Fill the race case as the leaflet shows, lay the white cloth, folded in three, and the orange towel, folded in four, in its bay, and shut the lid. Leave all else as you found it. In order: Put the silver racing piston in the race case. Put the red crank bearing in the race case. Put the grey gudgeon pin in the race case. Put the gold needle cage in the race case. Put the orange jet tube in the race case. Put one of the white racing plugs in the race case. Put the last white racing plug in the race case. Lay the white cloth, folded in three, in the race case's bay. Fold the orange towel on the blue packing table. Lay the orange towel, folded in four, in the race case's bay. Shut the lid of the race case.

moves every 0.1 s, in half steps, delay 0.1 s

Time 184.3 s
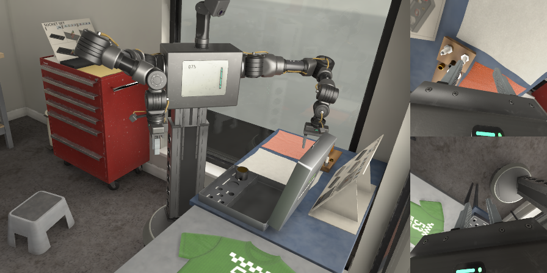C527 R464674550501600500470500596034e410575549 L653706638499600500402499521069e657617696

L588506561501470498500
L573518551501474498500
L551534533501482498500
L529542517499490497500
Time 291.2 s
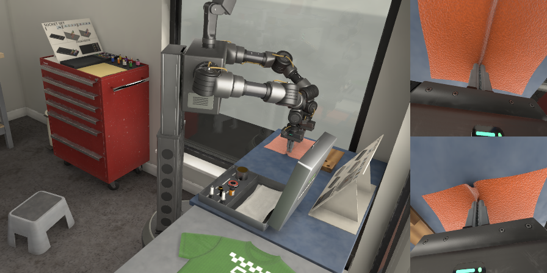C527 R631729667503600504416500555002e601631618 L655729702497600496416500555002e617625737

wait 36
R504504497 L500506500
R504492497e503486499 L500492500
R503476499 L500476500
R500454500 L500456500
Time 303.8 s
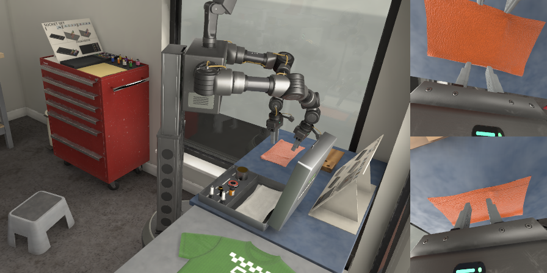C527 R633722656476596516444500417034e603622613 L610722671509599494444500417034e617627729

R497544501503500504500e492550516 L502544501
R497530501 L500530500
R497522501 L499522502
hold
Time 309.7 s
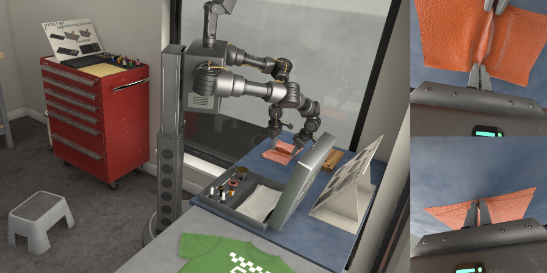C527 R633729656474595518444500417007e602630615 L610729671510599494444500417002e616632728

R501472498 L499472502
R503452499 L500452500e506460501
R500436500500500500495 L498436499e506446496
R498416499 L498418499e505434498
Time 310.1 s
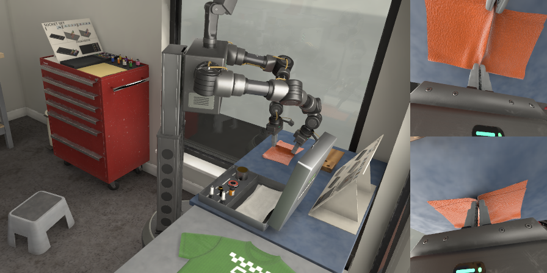C527 R633720656474595517444500417006e604623612 L610721672509599494444500417002e617625729

R497404496500502500500 L500406500
R497398492500508500500 L505400496502508501500
R496402482499516502500 L509404491502518501500
R492418471499526502500 L514418485502526501500
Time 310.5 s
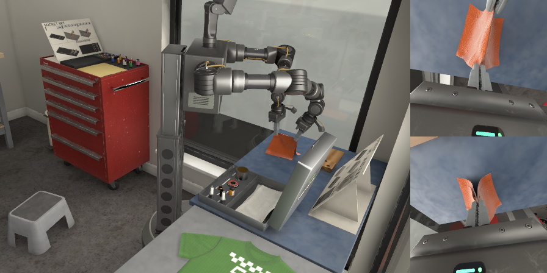C527 R633700654476595519440500420003e605609603 L611701671509599494439500420002e618610730

R491434464500532500500 L516434481499532502500
R490450461500536500500 L520450479500534500500e495454493
R490460461502536501500 L522460480500536500500e493448492
R491470464502536501500 L519468480500536500500e491448487
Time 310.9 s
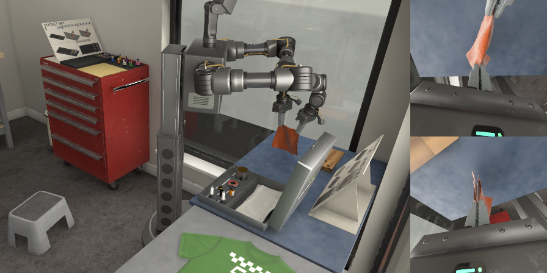C527 R631689647481595524422500437003e603603587 L615690667507599492422500437002e617600729

R492476462499536502500 L519474480500536500500e493462487
R490476461499536502500 L521476481500536500500
R490478461500536500500 L521478481500536500500
R490478461500536500500 L519476480500536500500
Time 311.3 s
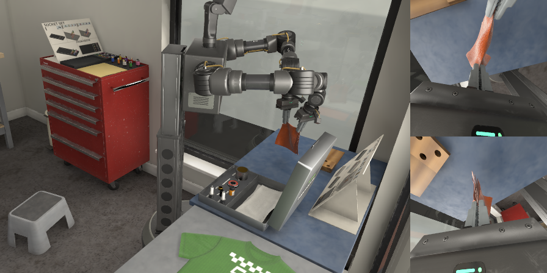C527 R629684639488595528409500459003e600602572 L619684663504599490409500459002e615594727

R492478462500536500500 L517476480500534500500
R493480465500532500500 L515480483500530500500
R494484472500524500500 L514484487500526500500
R497490485499514502500 L508490493500516500500
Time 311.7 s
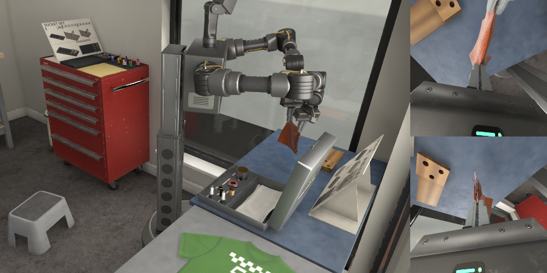C527 R628680632494595530402501480003e596602562 L622680659502599490402500480002e615591724

R497496496499506502500
hold
hold
hold
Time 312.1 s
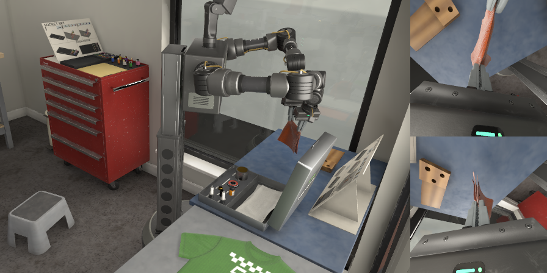C527 R627679632494595530402500482003e596601561 L623680659502599489402500482002e614590724

L500500500
B500500497
B500500488
B500500476
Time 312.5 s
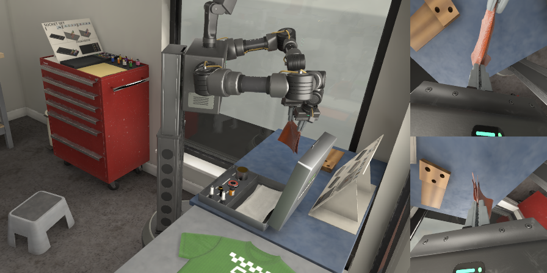C527 R627679630495595530401500484003e595601560 L623680658502599489401500483002e615590722

R500500496 L499500497 B500500464
L498500495 B500500454
L498500495 B500500445
R497500496 B500500437
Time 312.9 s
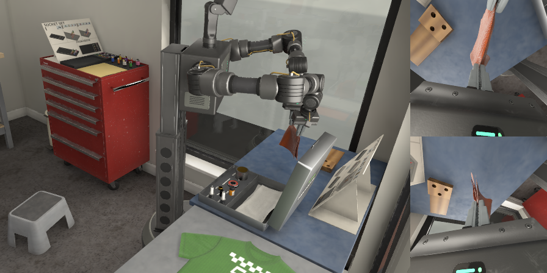C527 R621679613499595531400500497003e580601548 L621680641500599489400500496002e622591706

B500500430
B500500425
L498498499 B500500422
B500500423
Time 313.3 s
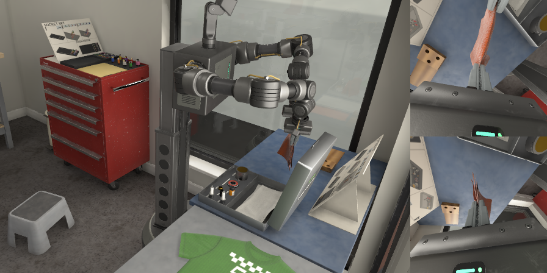C527 R607679587505595530402500519003e552601533 L612680615498599490402500518002e628591678

R498500499500502500500 B500500423
L499500502 B500500425
B500500428
R500498500 B500500436
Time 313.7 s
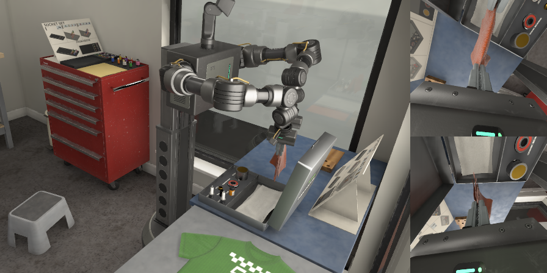C527 R586679565512595528409500541003e521602524 L598680591496599490408500540002e627591649

B500500443
B500500453
R503500504 L503500504 B500500463
B500500474
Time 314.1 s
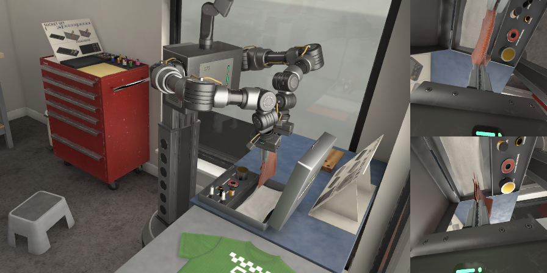C527 R571679553517595526416500554003e500602523 L586680577494599491415500553002e623591630

B500500485
R504500502500498500500 L503500504
hold
hold
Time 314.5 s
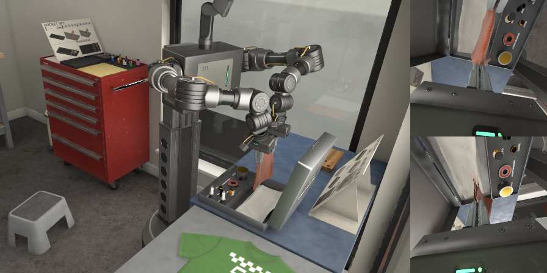C527 R568679552517595526417500555003e497602523 L584680575494599491417500555002e623591627

hold
hold
hold
hold
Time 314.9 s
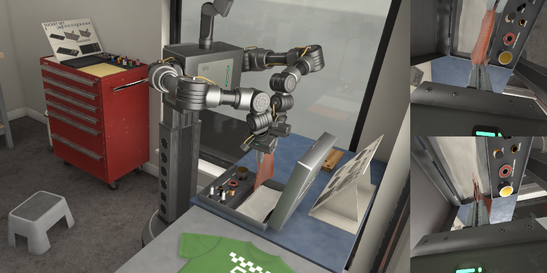C527 R568679552517595526417500555003e497602523 L584680575494599491417500555002e623591627

hold
hold
hold
hold
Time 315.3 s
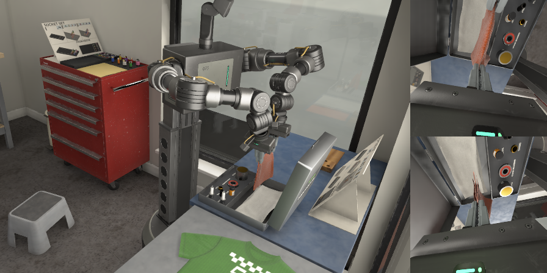C527 R568679552517595526417500555003e497602523 L584680575494599491417500555002e623591627

hold
R512506490499500497500 L513506488496500494500
R525514477496500495500 L529514474493500487500
R536522464495500493500 L542522461488500483500
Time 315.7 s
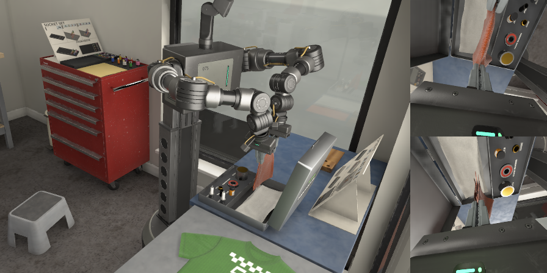C527 R570681550518595525417502555003e498603523 L586681573498599489417504555002e622591626

R542526456494502490500 L551526452486500479500
R547526452492502489500 L555526449483500476500
R546526454492502489500 L554526451483500476500
R547526457492500489500 L554526451483500476500e484514483
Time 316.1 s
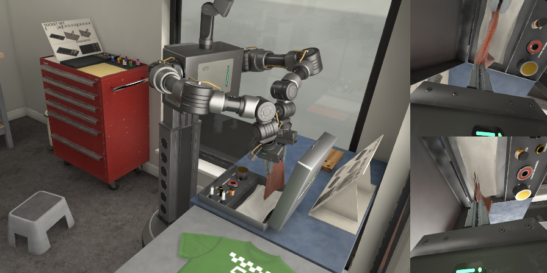C527 R579686541525595521417509555003e502606525 L597687563513597479419523554002e619594623

R544528457494500490500 L551526452485500477500
R532530469495500493500 L539528464488500480500
R516536481 L524534479490500484500
R506538492 L512540490493500487500
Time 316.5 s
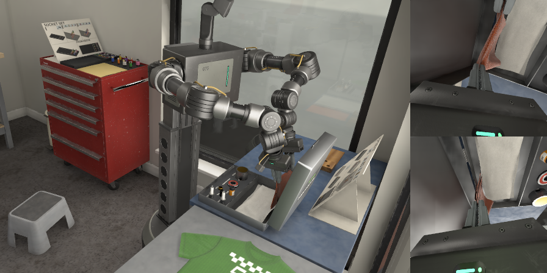C527 R586692534529594518418515555003e506611527 L605693555526592471423538552002e616599620

R500540500 L504540497493500492500
R491538509500502500500 L492540507496500498500
R479538514501502503500 L479538514503500504500
R470536519503500504500e484516492 L466536523506500510500
